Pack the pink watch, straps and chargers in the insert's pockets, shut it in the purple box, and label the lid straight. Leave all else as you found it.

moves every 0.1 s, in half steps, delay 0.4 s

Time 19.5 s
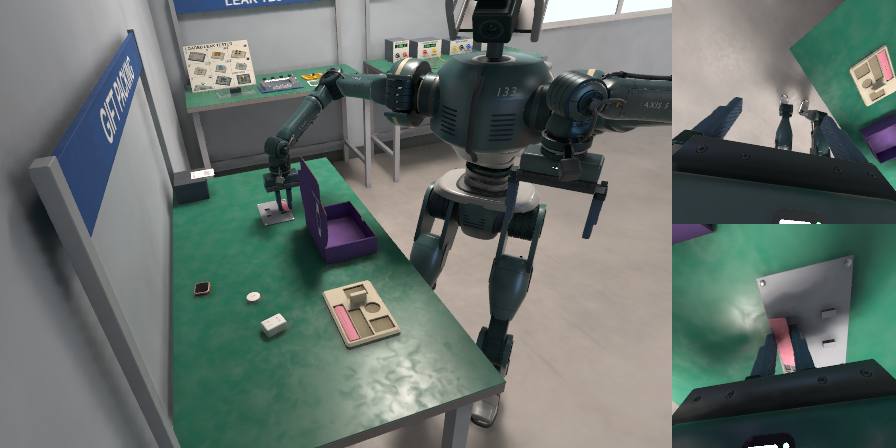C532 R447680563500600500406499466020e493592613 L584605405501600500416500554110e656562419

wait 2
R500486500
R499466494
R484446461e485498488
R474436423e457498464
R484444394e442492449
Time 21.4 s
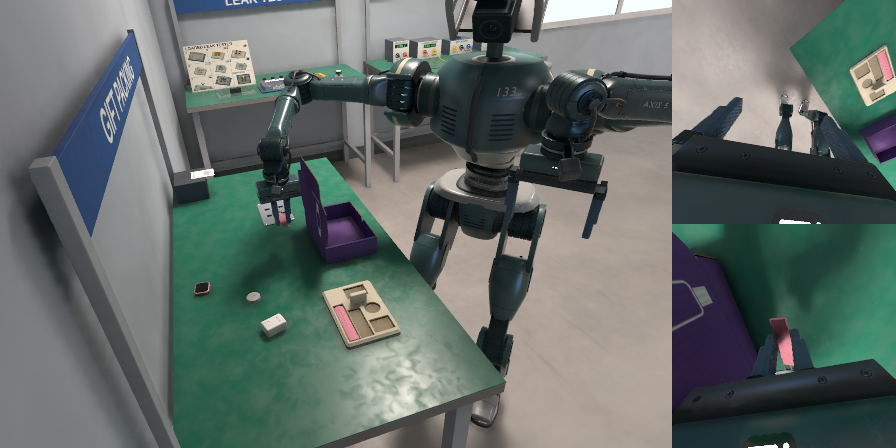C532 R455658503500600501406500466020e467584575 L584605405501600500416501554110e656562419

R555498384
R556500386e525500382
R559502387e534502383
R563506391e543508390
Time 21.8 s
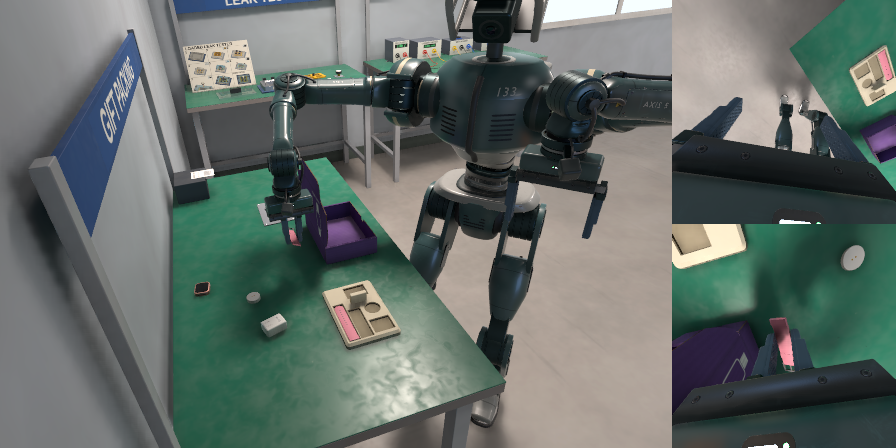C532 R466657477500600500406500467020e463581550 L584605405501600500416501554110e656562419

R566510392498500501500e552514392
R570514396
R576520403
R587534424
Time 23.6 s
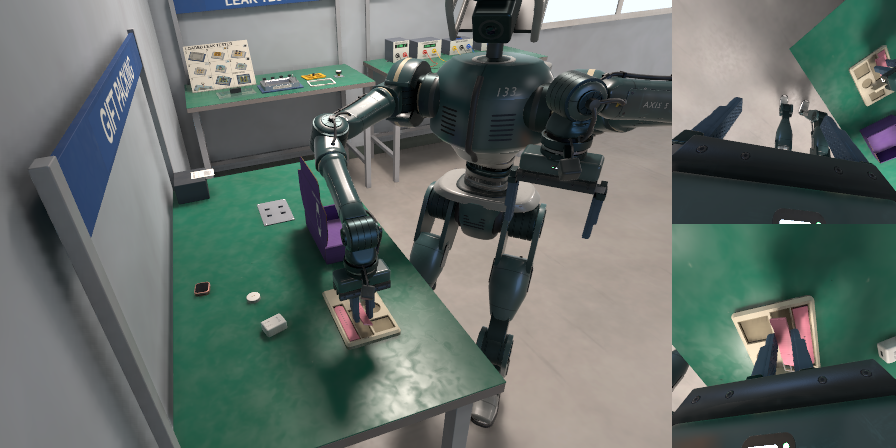C532 R506670423500600500406500467020e491592493 L584605405501600500416500554110e656562419

hold
R500502500500500500500
hold
hold
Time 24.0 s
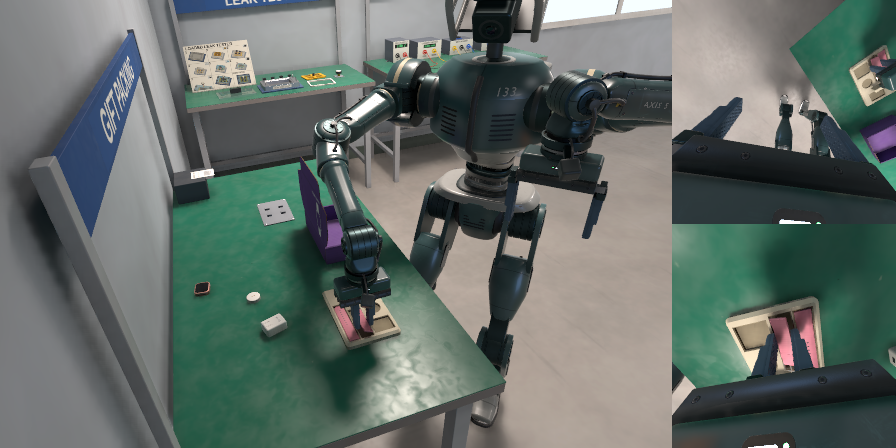C532 R506676423501600500405501469020e492595493 L584605405501600500416500554110e656562419

hold
R500488500
R493476504500500500530
R456472520
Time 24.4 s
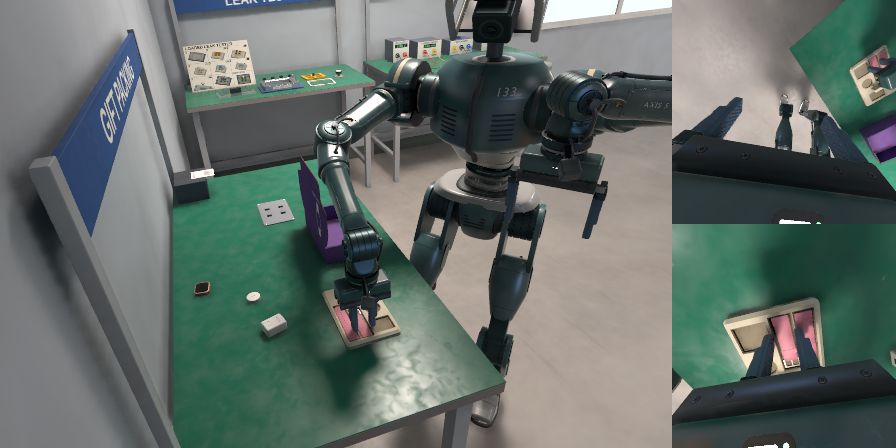C532 R506677423500600500405500469030e492596492 L584605405501600500416500554110e656562419

R418478538
R398484546
R399490548
R399496548
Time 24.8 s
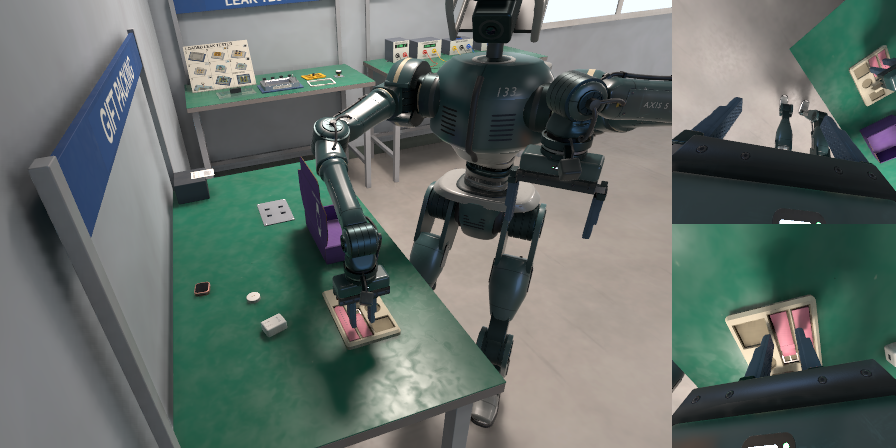C532 R505674424500600500405500468036e491594493 L584605405501600500416500554110e656562419

R397498549e466492547
R397500549
R396500547
R397502549
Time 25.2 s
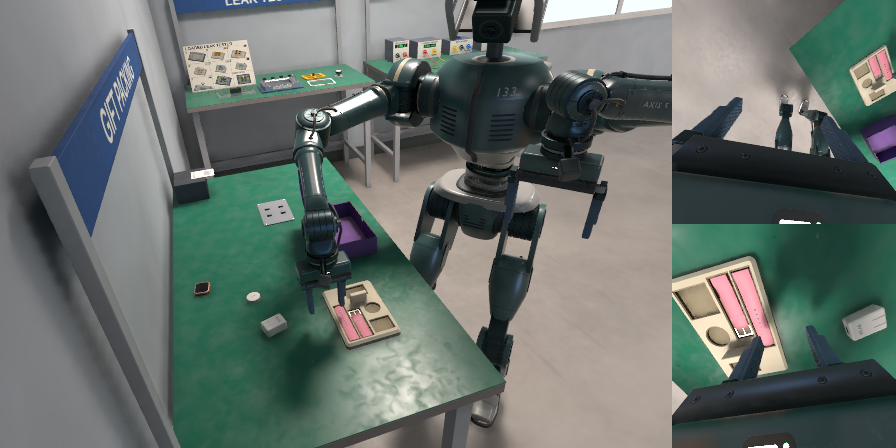C532 R483671434500600500405500468060e480592503 L584605405501600500416500554110e656562419

R399502548
R406502544
R418500538
R446498526
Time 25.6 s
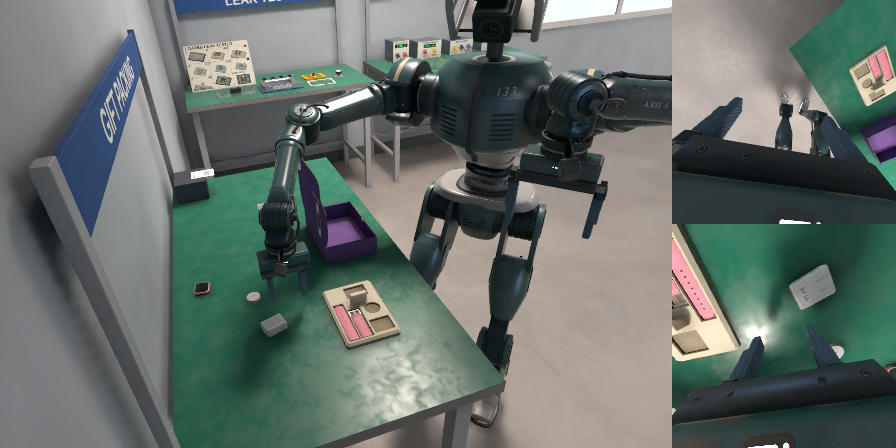C532 R460670444500600500405500468060e474591513 L584605405501600500416500554110e656562419

R470498516
R487500505
hold
hold
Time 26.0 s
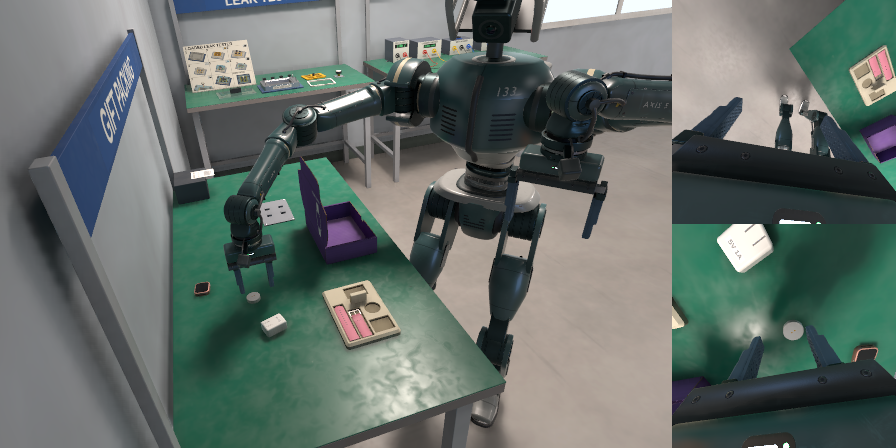C532 R441671453500600500405500469060e471593518 L584605405501600500416500554110e656562419

hold
R500522496500500500497
R503544492
R504544494500500500497
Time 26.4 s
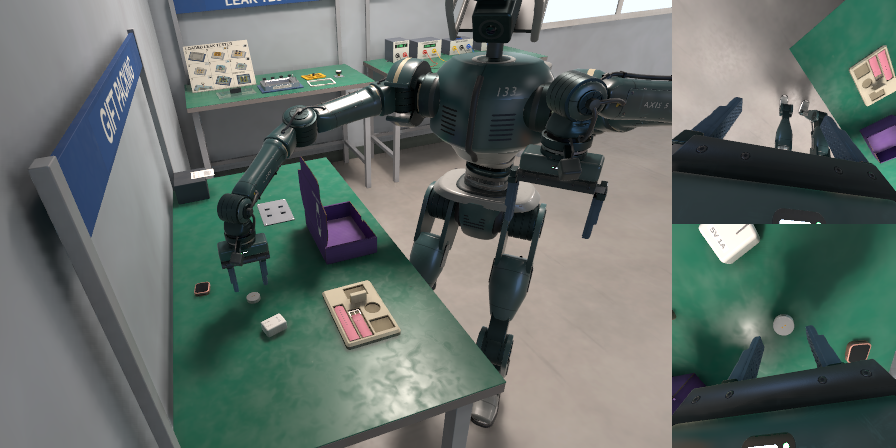C532 R439671454500600500405500468060e472594518 L584605405501600500416500554110e656562419

R501530497
R500516500500500500497
hold
R500500500500500500497
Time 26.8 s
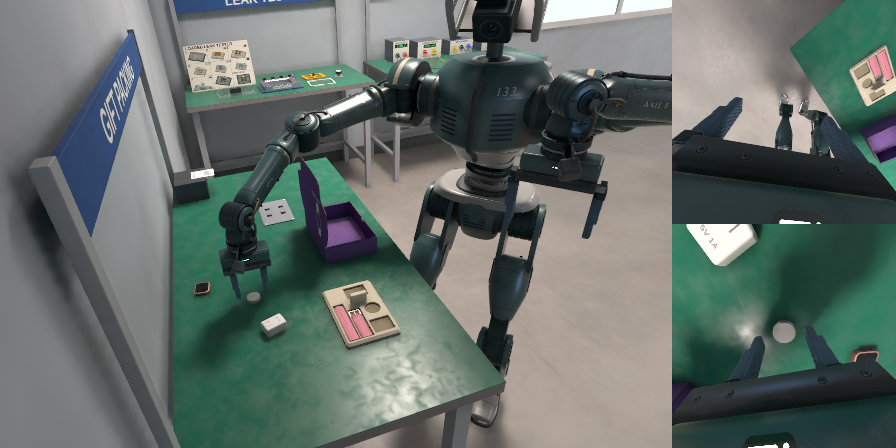C532 R439677453500600500405500468054e473597516 L584605405501600500416500554110e656562419

R500500500
R500500500500500500497
hold
R500500500500500500497
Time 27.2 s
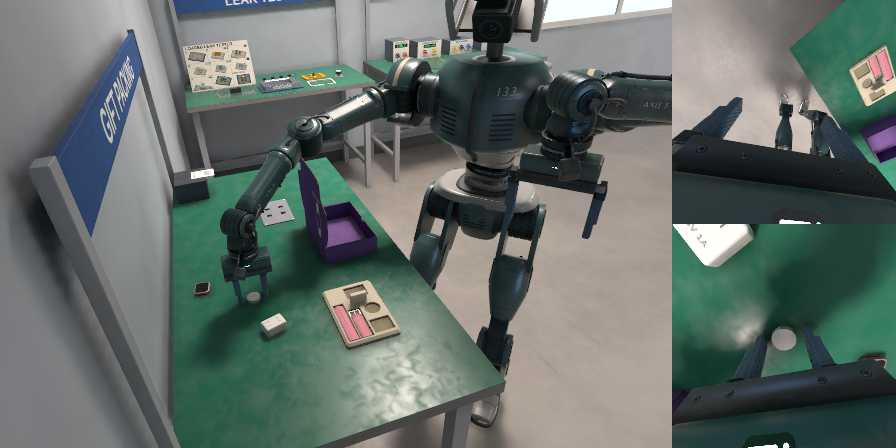C532 R439680453500600500405500469048e475600514 L584605405501600500416500554110e656562419

hold
R500500500500500500497
hold
R500500500500500500497
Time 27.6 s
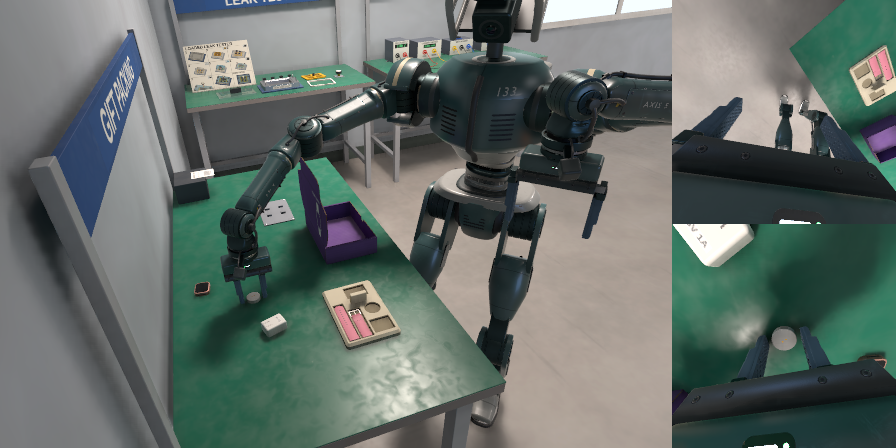C532 R439680452500600500405500469042e475600514 L584605405501600500416500554110e656562419

hold
R500500500500500500497
hold
R500500500500500500497
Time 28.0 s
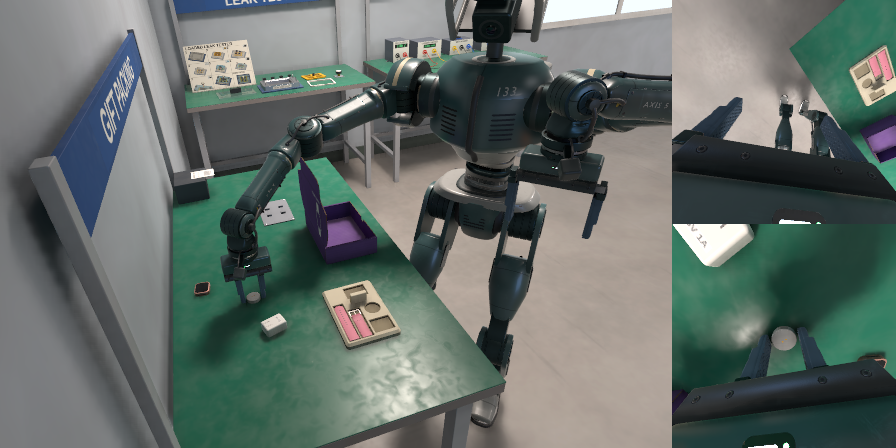C532 R439680453500600500405500469036e475600514 L584605405501600500416500554110e656562419

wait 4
R500482500
R508466498
R545456491
R585456481
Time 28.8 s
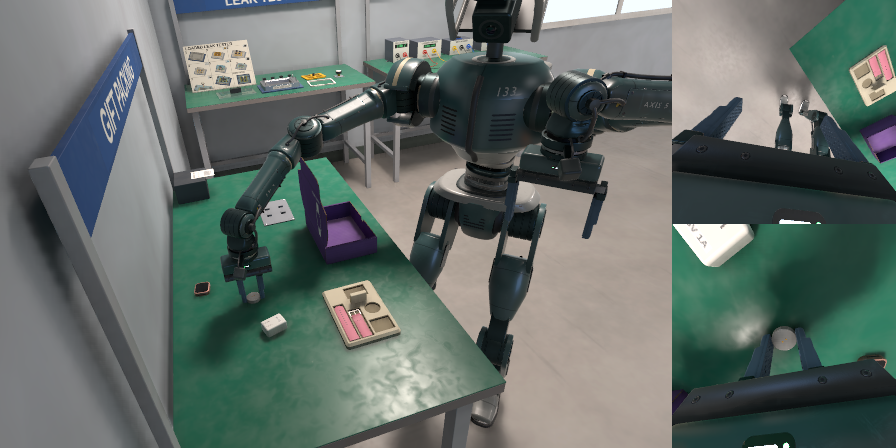C532 R439680452500600500405500469032e475600514 L584605405501600500416500554110e656562419

R605456477
R610462477e496458502
R612466476
R613468475
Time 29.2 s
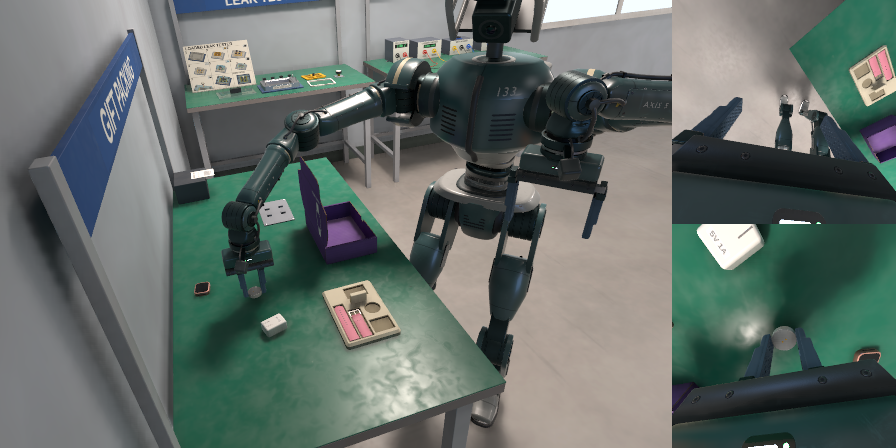C532 R443674452500600500405500469032e472595517 L584605405501600500416500554110e656562419

R613474475
R615478474
R614486477
R613494475500498500500
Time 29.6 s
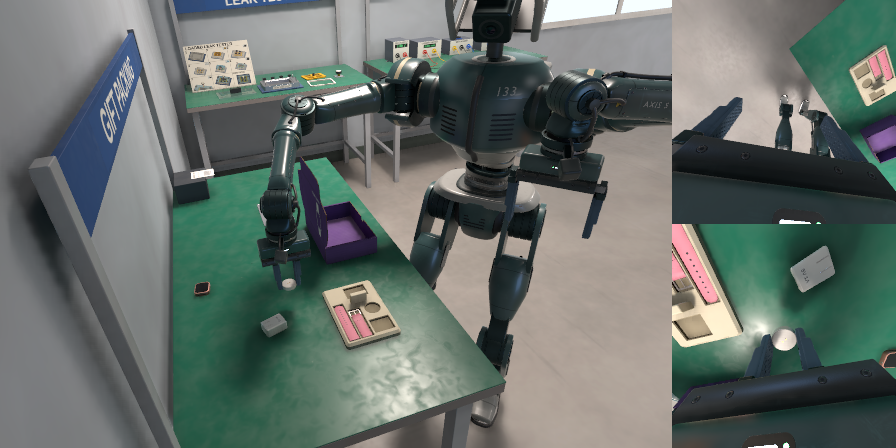C532 R467665447500600500405500469032e471586518 L584605405501600500416500554110e656562419

R613508475
R606524479
R565536487
R521540496
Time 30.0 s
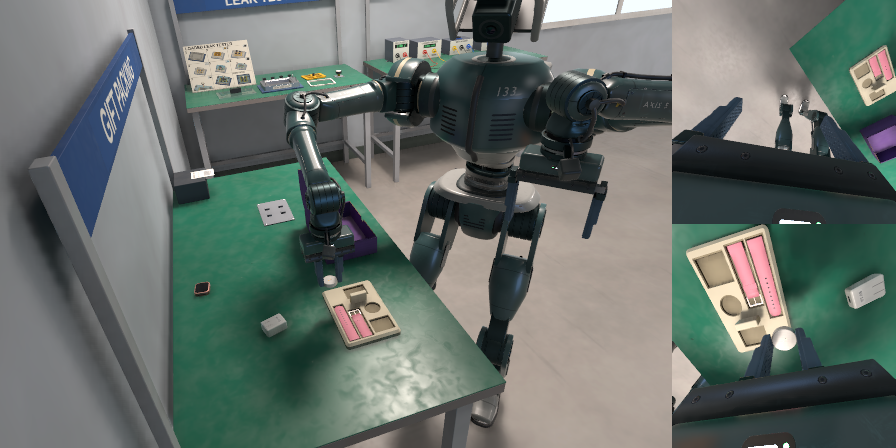C532 R491660442500600500405500469032e474583512 L584605405501600500416501554110e656562419

R500528500
hold
hold
hold
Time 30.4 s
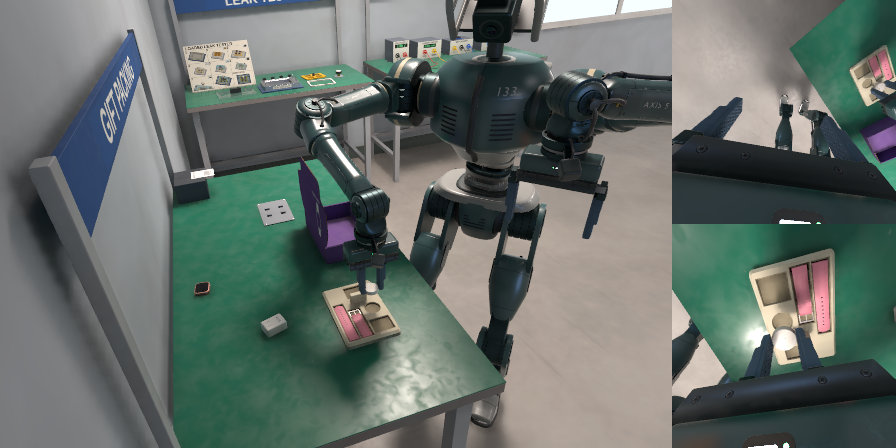C532 R512665438499600500405500468032e481585502 L584605405501600500416500554110e656562419

hold
R500514500e502498499
R500528500
R502532499
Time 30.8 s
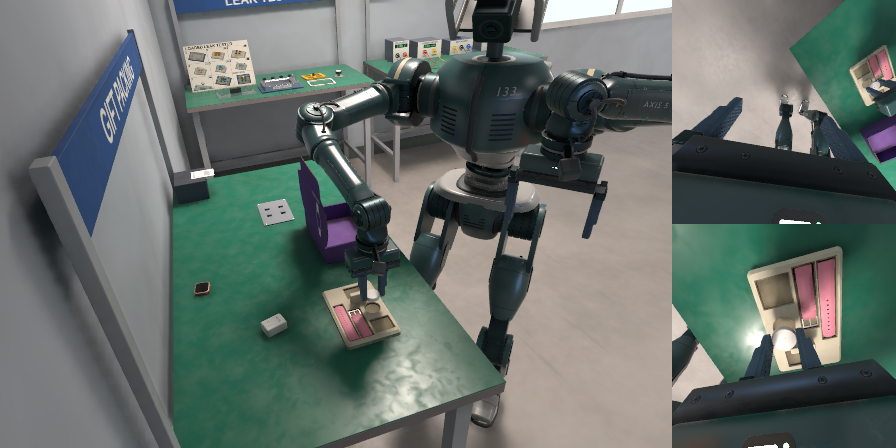C532 R512668438500600500405500468032e482588502 L584605405501600500416500554110e656562419

R503532501
R503526501
R501520502500500500510
hold
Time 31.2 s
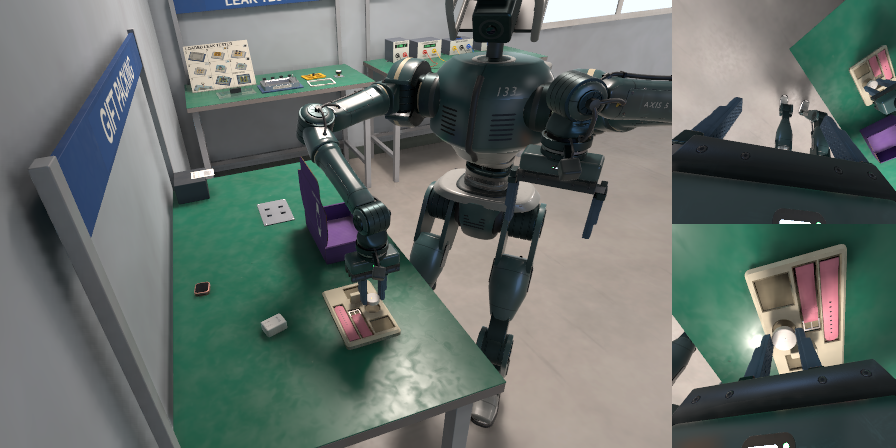C532 R512672438500600500405500468032e482588501 L584605405501600500416500554110e656562419

hold
hold
hold
hold
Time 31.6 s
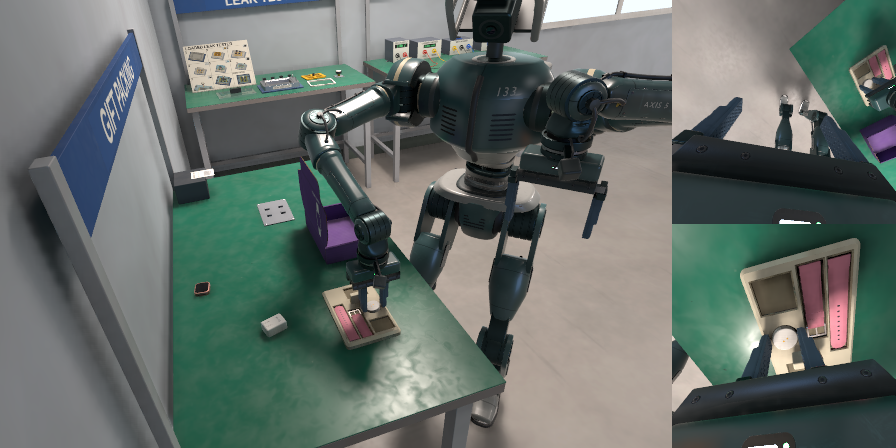C532 R513677438500600500405500468041e483591500 L584605405501600500416500554110e656562419

R499478498
R499454498
R500444500
R496446506
R465450529
R434460556
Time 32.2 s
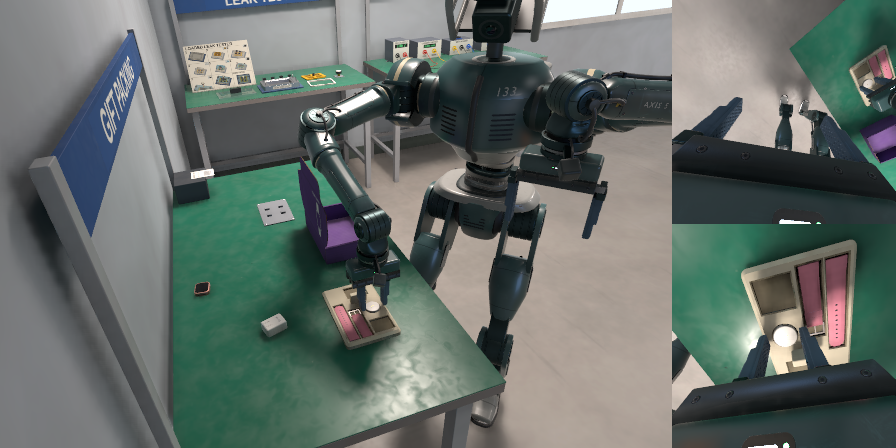C532 R512674438500600500405500468042e483591500 L584605405501600500416500554110e656562419

R423478569
R430496565
R451502545
R472500524
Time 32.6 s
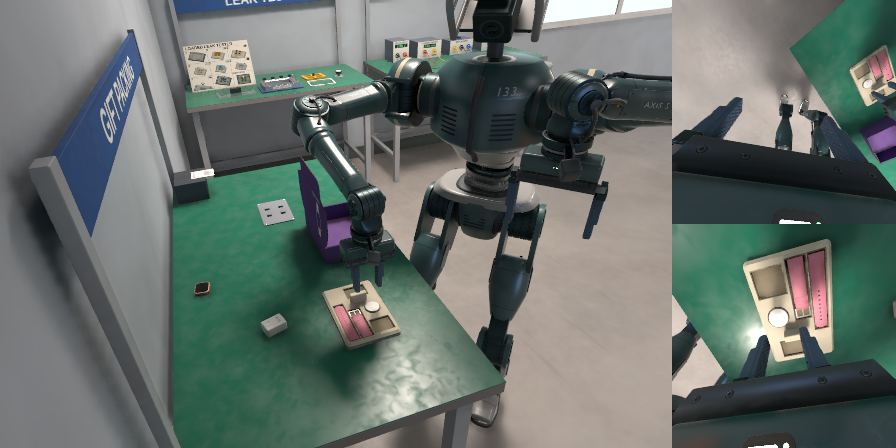C532 R508663442500600500405500468042e479584505 L584605405501600500416500554110e656562419

R488500508500500500500
R497500504
hold
hold
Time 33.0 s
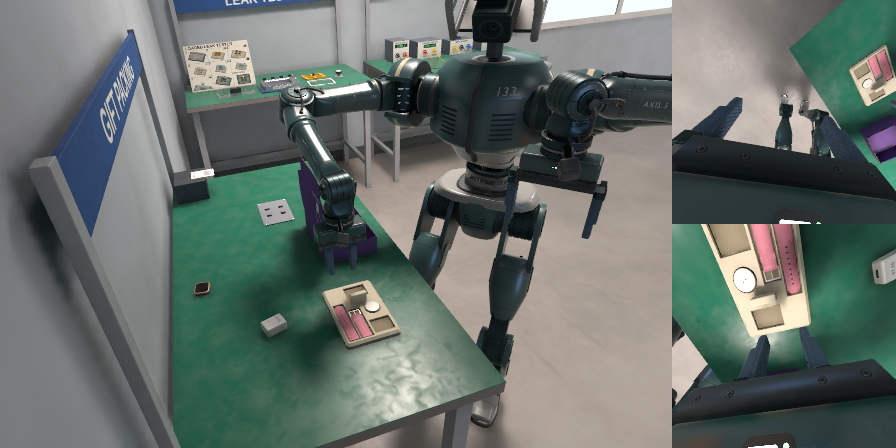C532 R495661454500600500405500468042e470582520 L584605405501600500416500554110e656562419

B500500501
B505498511
B513495528
B522492545
B526491554
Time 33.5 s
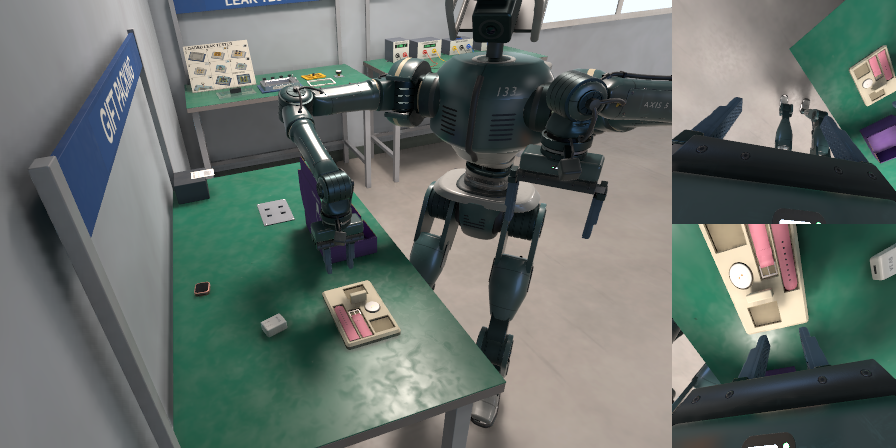C532 R494661455500600500405500468042e469582522 L584605405501600500416500554110e656562419

B525491552
B518493539
B509496520
hold
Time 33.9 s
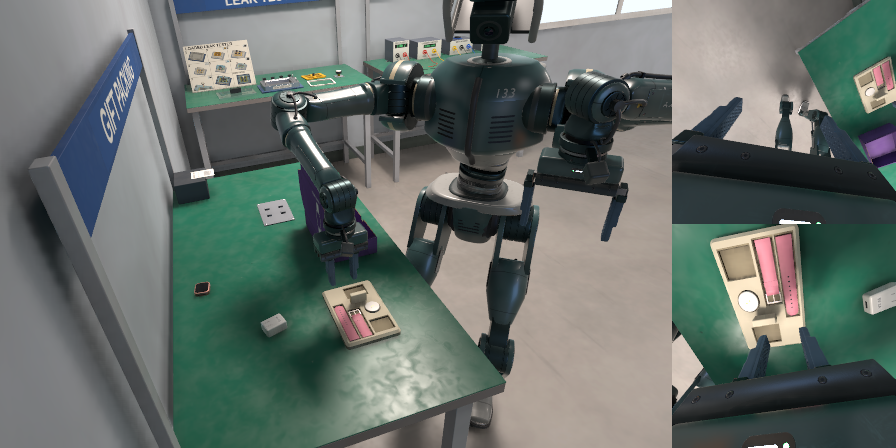C532 R496661441500600500409500459042e466582509 L591605400501600500411501545110e660562420

hold
hold
hold
hold
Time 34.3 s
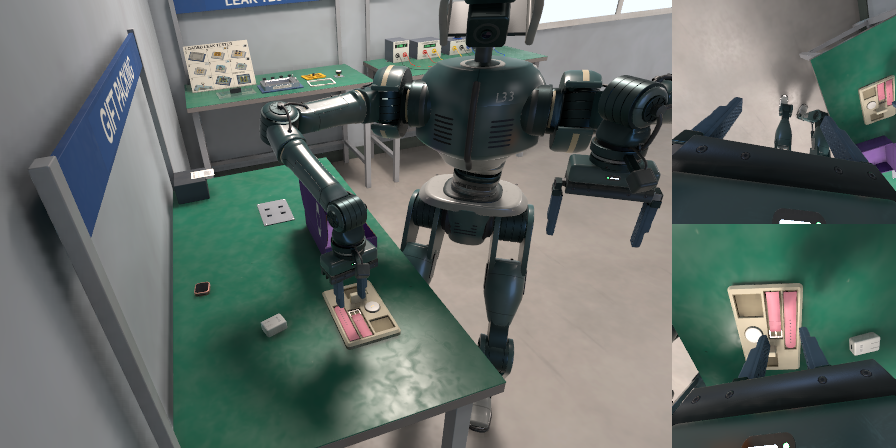C532 R500661427500600500413500450042e463582488 L598605395500600500407500536110e666562423

hold
R453506518500482500528
R407512538500466500500
R387514547500460500500
R388512545500460500500
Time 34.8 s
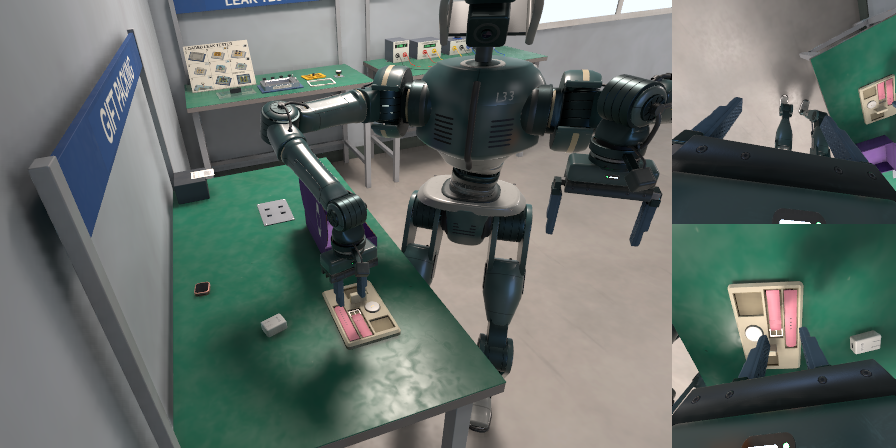C532 R500661428500600500413500450042e463582489 L598605396501600500407500536110e666562423

R389510543502460499500
R389510543502458499500
R390510544500458500500e485498556
R390510544500458500500
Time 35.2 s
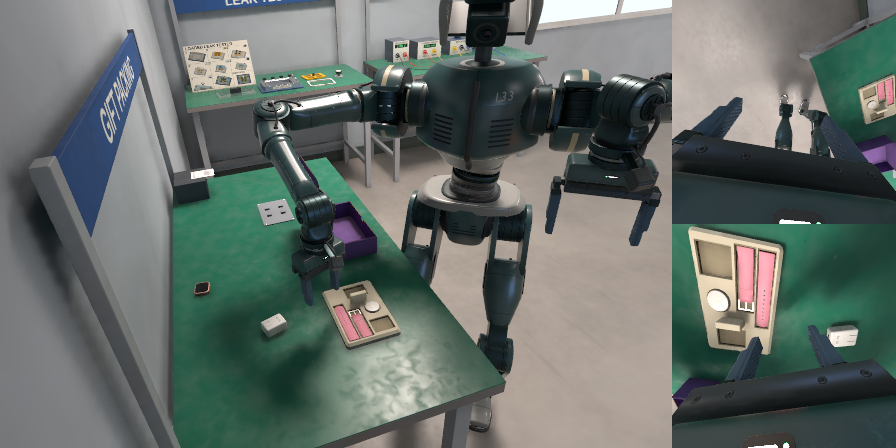C532 R481663435500600499427500431069e457583500 L597605396501600500407500537110e666562423

R388508545501458502500
R392510544501460502500
R390510544500460500500
R389510543502458499500
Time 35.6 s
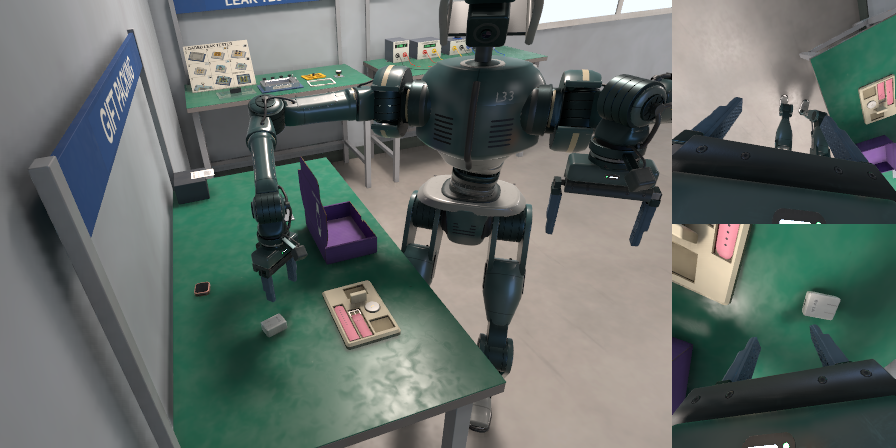C532 R457665444501600500452500412070e452584513 L598605396501600500407500536110e666562423

R389510543502458499500
R391510542500458500500
R399510540501462502500
R414510535501466502500
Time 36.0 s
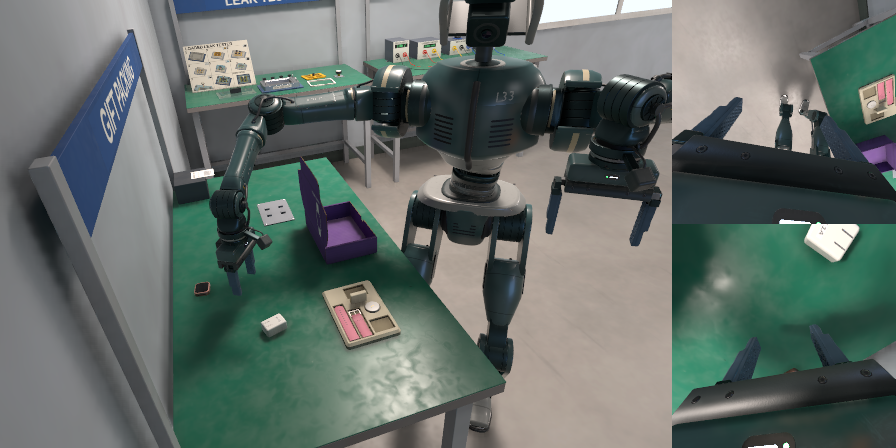C532 R433667454500600499480500402070e451586522 L598605396501600500407500536110e666562423

R442508523500476500500
R468504511500486500500
R485500504
hold
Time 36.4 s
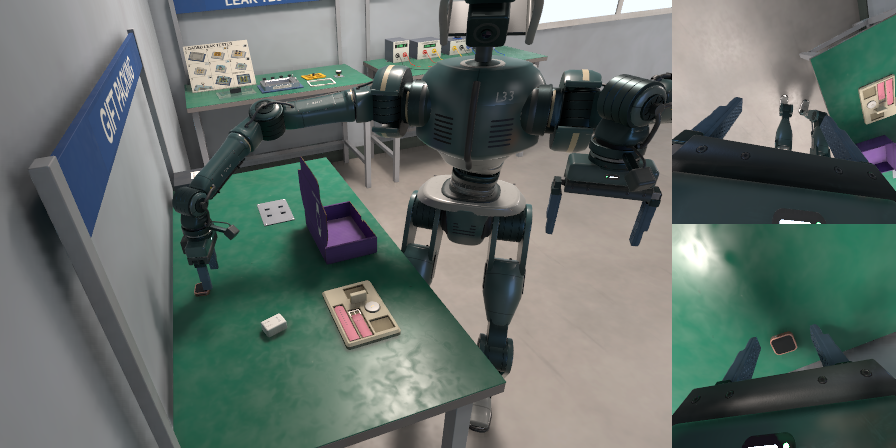C532 R410670462500600500509500400070e451590521 L598605396501600500407500536110e666562423

hold
hold
R500524494501498502497
R499546488500496500500
